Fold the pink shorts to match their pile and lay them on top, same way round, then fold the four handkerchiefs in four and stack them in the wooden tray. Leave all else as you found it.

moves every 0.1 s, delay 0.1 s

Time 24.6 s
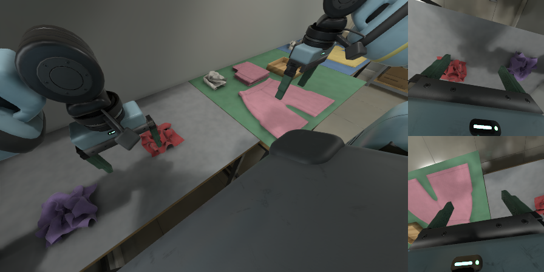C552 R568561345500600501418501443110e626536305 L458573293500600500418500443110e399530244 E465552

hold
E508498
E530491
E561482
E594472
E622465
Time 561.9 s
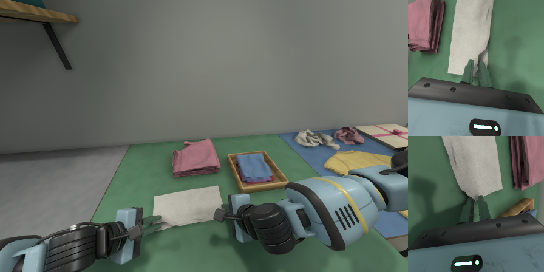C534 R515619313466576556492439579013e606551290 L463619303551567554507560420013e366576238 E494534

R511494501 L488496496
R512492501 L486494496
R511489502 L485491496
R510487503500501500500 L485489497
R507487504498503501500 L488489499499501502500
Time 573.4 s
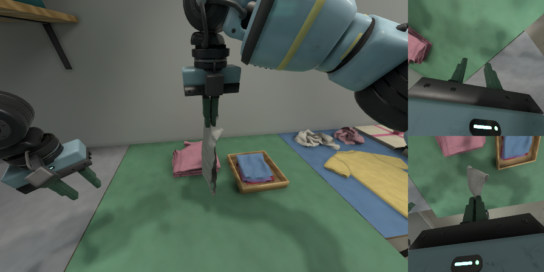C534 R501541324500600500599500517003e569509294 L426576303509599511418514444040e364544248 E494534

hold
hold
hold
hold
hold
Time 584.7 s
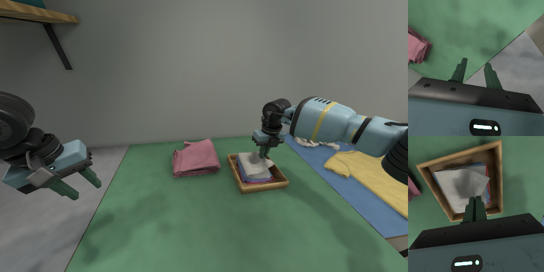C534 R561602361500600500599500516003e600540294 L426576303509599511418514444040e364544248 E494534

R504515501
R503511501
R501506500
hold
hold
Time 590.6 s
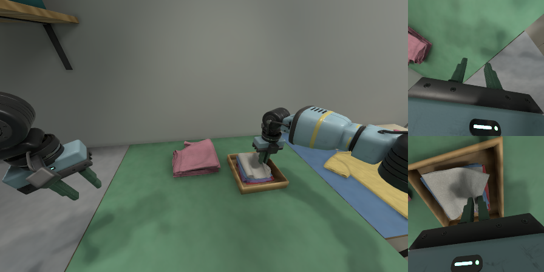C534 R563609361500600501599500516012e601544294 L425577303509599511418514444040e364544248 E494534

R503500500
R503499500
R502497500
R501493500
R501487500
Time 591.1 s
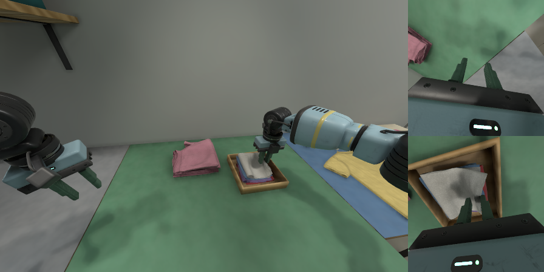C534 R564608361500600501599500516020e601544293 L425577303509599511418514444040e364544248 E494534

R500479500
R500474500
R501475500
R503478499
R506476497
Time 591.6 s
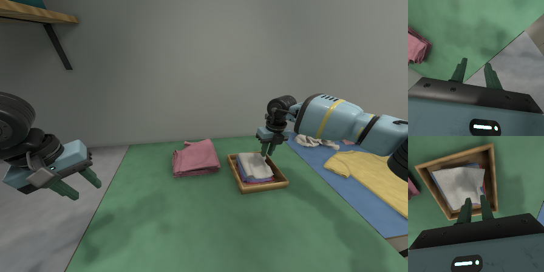C534 R564597361500600501599500516020e602540293 L426577303509599511418514444040e364544248 E494534

R508471494499500500506
R509471490
R510474487500500500505
R513476484
R514477480500500500506
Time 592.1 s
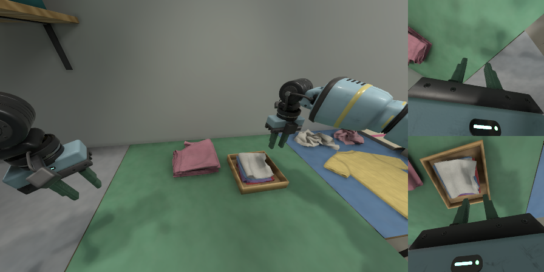C534 R569582356500600501599500516031e607534289 L426577303509599511418514444040e364544248 E494534

R515479476
R517481473e523492480
R518484469499500500500e525493476
R519486467499500500508
R516490473
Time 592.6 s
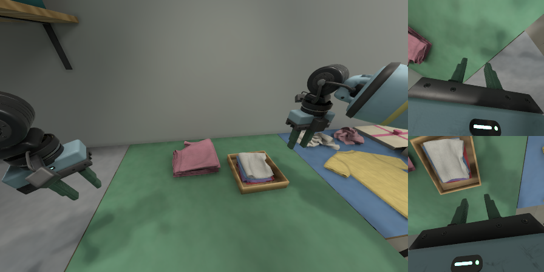C534 R578572341500600501599500516044e619529278 L426576303509599511418514444040e364544248 E494534

R511494480
R505498490
R502500497
hold
R500500500
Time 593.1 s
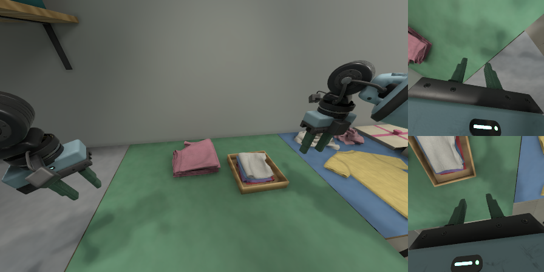C534 R583569334500600501599500516045e626530271 L425576303509599511418514444040e364544248 E494534

hold
hold
hold
hold
hold
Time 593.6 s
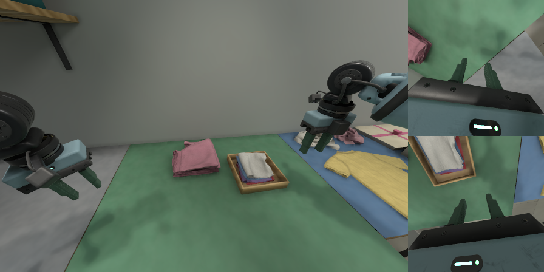C534 R583569334500600500599500516045e626529271 L425576303509599511418514444040e364544248 E494534

done
